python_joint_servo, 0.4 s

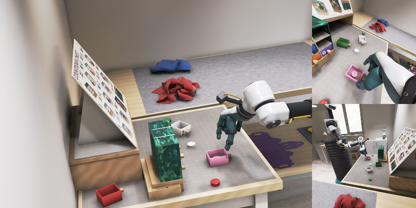R joints 13 12 90 -29 -96 107, 448 -431 77, 31 -10 -95, -30 -95 0, 40, tips 15 9 125, 15 85 126, 6 44 74, -10 40 66, -21 39 60. Torso joints 399. Base. Camera 1203 589 772, -42 -81 -40, -86 50 -11
arm.servo_j([0.227, 0.216, 1.570, -0.500, -1.669, 1.873])
arm.gripper.move(0.040)
arm.move_thumb(0.015, 0.009, 0.125)
arm.move_index(0.015, 0.085, 0.126)
arm.move_middle(0.006, 0.044, 0.074)
arm.move_ring(-0.010, 0.040, 0.066)
arm.move_little(-0.021, 0.039, 0.060)
torso.move(0.399)
base.move(0.000, 0.000, 0.000)

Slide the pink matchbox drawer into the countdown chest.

arm.servo_j([0.246, 0.201, 1.540, -0.535, -1.696, 1.941])
arm.gripper.move(0.038)
arm.move_thumb(0.015, 0.010, 0.125)
arm.move_index(0.015, 0.083, 0.126)
arm.move_middle(0.006, 0.044, 0.075)
